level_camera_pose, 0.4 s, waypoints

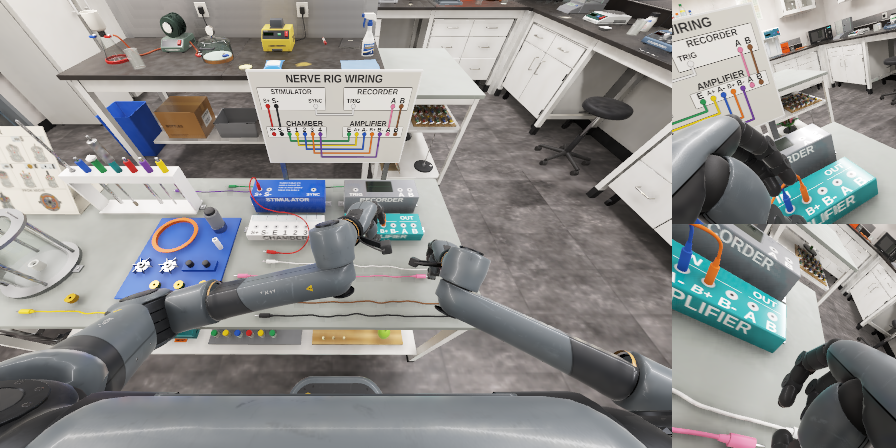R 272 601 316, 1 100 -1, 34 0 94, 9, tips 18 28 107, 26 64 109, 6 44 74, -13 41 66. L 107 479 360, 44 88 19, -14 27 -95, 27, tips 17 -25 123, 25 -69 125, 6 -69 125, -13 -41 67. Base. Head 0 52. Camera 662, 0 79 62, 100 0 0
R568650329501600499534500594009t500500500i500500500m500500500r500500500 L527620340544588519486527405027t500500500i500500500m500500500r500500500 B500500500 E500500

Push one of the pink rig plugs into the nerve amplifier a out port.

R567660328501600500534500594009 L522613328561576523502528404028t499500500r500500499
